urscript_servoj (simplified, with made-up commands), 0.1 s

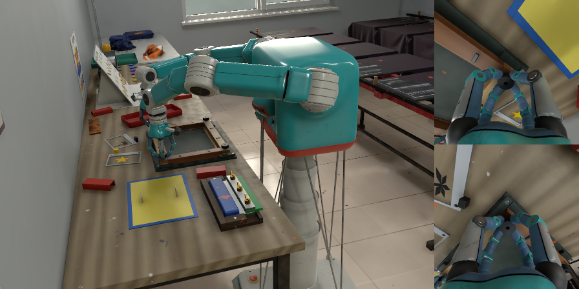R joints 63 60 -59 81 82 -88 -153, 526 -361 51, 0 0 -100, -100 -10 0, 20, tips 0 -15 122, 17 0 122, 0 19 122, -17 0 123. L joints 106 5 -110 57 -57 64 152, 488 -54 50, 1 0 -100, 0 100 0, 20, tips 0 16 122, 18 0 122, 0 -17 122, -15 0 122. Torso joints 421. Base. Camera 428 1283 672, -9 -91 -41, -99 13 -6
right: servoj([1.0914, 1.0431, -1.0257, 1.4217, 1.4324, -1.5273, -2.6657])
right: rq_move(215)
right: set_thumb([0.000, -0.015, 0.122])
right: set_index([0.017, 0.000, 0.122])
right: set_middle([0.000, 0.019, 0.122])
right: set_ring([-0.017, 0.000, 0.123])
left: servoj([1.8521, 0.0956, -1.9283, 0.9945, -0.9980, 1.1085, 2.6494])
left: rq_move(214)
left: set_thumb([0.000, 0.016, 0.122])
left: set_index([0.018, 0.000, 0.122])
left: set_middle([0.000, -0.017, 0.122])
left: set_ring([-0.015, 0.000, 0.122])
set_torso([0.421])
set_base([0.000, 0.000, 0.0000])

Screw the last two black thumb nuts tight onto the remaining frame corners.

right: servoj([1.0917, 1.0399, -1.0405, 1.4159, 1.4275, -1.5162, -2.1516])
right: rq_move(245)
right: set_thumb([0.001, 0.000, 0.114])
right: set_index([-0.003, 0.000, 0.112])
right: set_middle([0.004, -0.004, 0.109])
right: set_ring([0.005, 0.000, 0.111])
left: servoj([1.8134, 0.0941, -1.8700, 0.9750, -1.0706, 1.1476, 2.1495])
left: rq_move(244)
left: set_thumb([0.000, 0.002, 0.114])
left: set_index([-0.004, 0.002, 0.109])
left: set_middle([0.000, 0.002, 0.112])
left: set_ring([0.006, 0.002, 0.110])
set_base([0.000, 0.000, -0.0004])
